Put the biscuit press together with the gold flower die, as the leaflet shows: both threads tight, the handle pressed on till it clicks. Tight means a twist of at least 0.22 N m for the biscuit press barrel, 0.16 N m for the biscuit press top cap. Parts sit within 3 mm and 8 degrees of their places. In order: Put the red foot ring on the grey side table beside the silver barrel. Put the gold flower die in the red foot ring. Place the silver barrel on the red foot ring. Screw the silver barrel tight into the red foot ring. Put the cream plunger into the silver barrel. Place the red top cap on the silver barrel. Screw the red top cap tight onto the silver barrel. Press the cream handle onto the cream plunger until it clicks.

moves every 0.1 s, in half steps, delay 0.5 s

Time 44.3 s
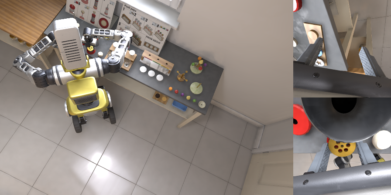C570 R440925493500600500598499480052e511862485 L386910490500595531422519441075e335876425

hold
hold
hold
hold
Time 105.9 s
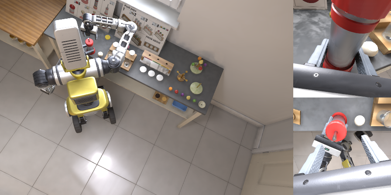C570 R445879490499600501599502487076e516839488 L442922494574536557561500421053e372910397

R511500493504406498496
R513500493504408498500e513498493
R513500493504408498496e519494492
R513500495504408498500
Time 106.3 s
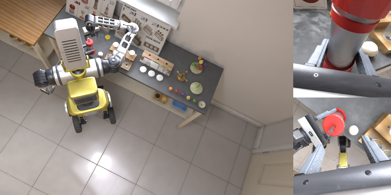C570 R447879489497600502585501552076e519840487 L442922494574536557561500421053e372910397

R513500495504408498500
R513500493504406498500
R513500493506406499500
R513500495506408499500
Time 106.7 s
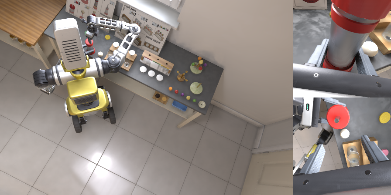C570 R450879488496600503525498597073e523840485 L442922494574536557561500421053e372910397

R511500495506408499500
R513502493506408497500
R513504493506408497503
R513508495506408497500
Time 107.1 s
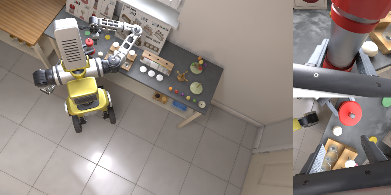C570 R453879487495600503466495594073e525840484 L442922494574536557561500421053e372910397

R513512495506408497497
R511518493508408497500e519500488
R511522493508408497500e517506488
R513534495508408497500e517512486
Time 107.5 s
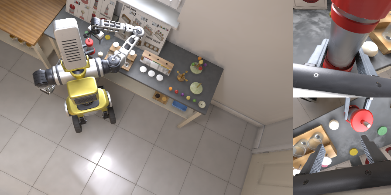C570 R455879485494600504414492551073e529841482 L442922494574536557561500421053e372910397

R513550495506410497496
R511578495506422497500
R509602495506438497500
R506610497504456498500
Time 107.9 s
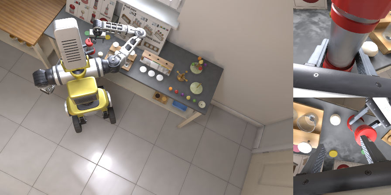C570 R458883484492600506403494477071e533843479 L442922494574536557561500421053e372910397

R504602498502472498500
R502576498502484500500
R500548498502490500503
R502522500
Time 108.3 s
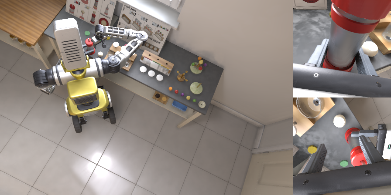C570 R460899483492600506431498428067e537849475 L442922494574536557561500421053e372911397

R500506500500500500495
hold
hold
hold
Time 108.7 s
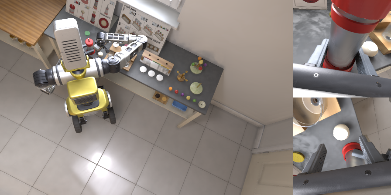C570 R461915483491599506442500418068e537855473 L442922494574536557561500421053e372911397

hold
R500508500
R500520502
R498538502
R498550502502500500495
R498550502
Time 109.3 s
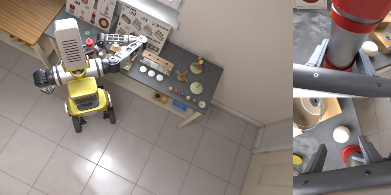C570 R461917483492599506443500418065e537856473 L442922494574536557561500421053e372911397

R498542502500500500492
R498530502
R498520502
hold
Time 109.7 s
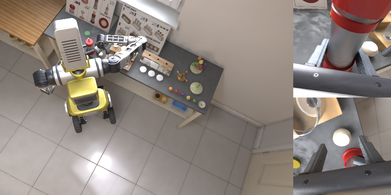C570 R461923483492599506443500418062e537858473 L442922494574536557561500421053e372911397

hold
hold
R500500500500500500473
hold
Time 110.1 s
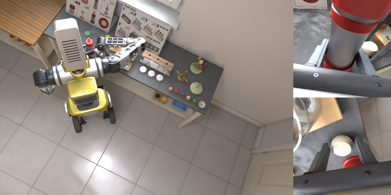C570 R460931484491599506443500418052e535861473 L442922494574536557561500421053e372911397

hold
hold
hold
hold
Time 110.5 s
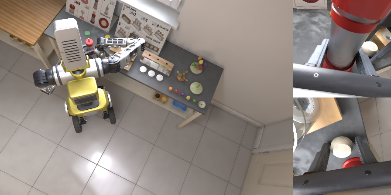C570 R460931483491599506443500418051e535862472 L442922494574536557561500421053e372911397

R500488500
R500472498
R501450492500502500500
R498434480500504500500
R496424461500510500500
R491422445500514500500e497474512
R483416452500518500500
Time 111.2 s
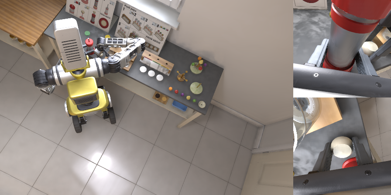C570 R460931483491599506443500418040e535862473 L442922494574536557561500421053e372911397

R475408469498520500500
R467404489498522500500
R461404506500522498500
R458408520500520498500
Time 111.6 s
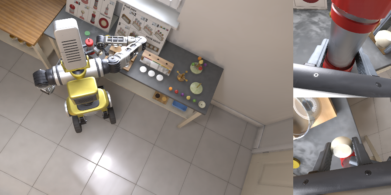C570 R460918479491599506440500420040e537857473 L442922494574536557561500421053e372911397

R457412532500518500500
R457426550500516502500e457448524
R459444566500514500500e464446519 Le500500500
R464472577500508500500e471466513
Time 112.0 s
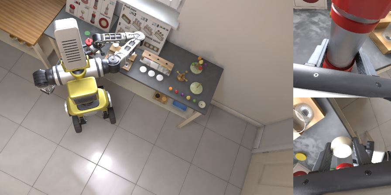C570 R455898472492599508429500430040e530852479 L442922494574536557561500421053e372910397

R473496572
R483514547
R494524518
R500518502
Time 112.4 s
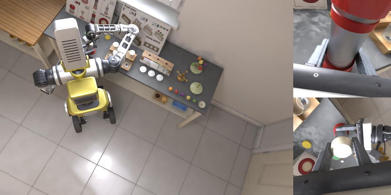C570 R445878480494599509419500441040e517839487 L442922494574536557561500420053e372909397

hold
R500502500500502500500
hold
hold
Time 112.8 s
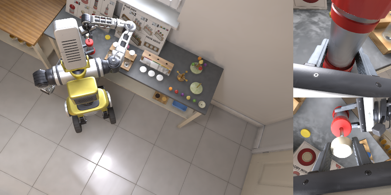C570 R440878492494600508418500443040e514839489 L442922494574536557561500420053e372910397

R500506500
R500512500
R502514500
R500510500
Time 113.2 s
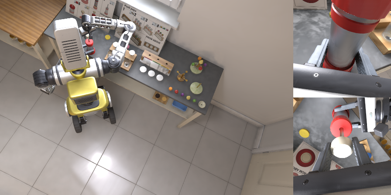C570 R440880492494599509418500443040e514840488 L442922494574536557561500420053e372910397

R500510500
R500510500
R500510500
R500510500
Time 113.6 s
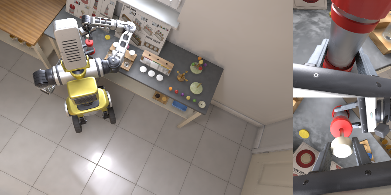C570 R440881492494599509417500444040e514841488 L442922494574536557561500420053e372910397

hold
hold
hold
R500506500
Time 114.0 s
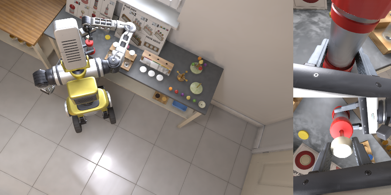C570 R440884492494599509417500444040e514842488 L442922494574536557561500420053e372910397

R500512500
R500514498
R500510500
R500510500
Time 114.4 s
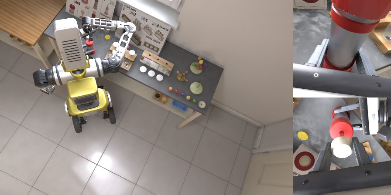C570 R440885492494599509417500444040e514842488 L442922494574536557561500420053e372910397

R500512500
R500512500
hold
hold
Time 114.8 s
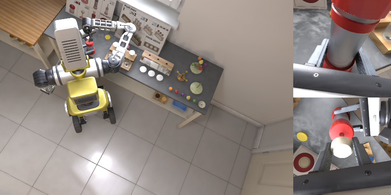C570 R440887492494599509417500444040e515843488 L442922494574536557561500420053e372910397

R500502500
R500492500
R500480500
R500468500
R500468500
R500476500
R500486500
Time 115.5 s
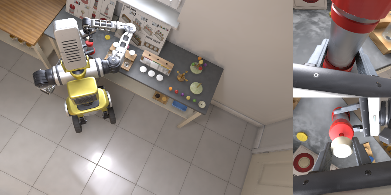C570 R440887492494599509417500444040e514843488 L442922494574536557561500420053e372910397

hold
hold
hold
R500506500 L500500500500500500525
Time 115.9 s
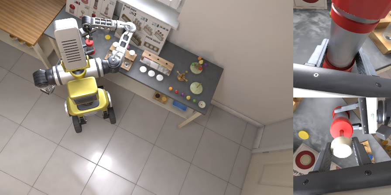C570 R440881492494599509417500444040e514840488 L442922494574536557561500421053e372910397

R500516500 L498500500
R500524500 L493496493
R500526500 L481490486
R500522500 L465484472
R500518500500500500522 L451476463
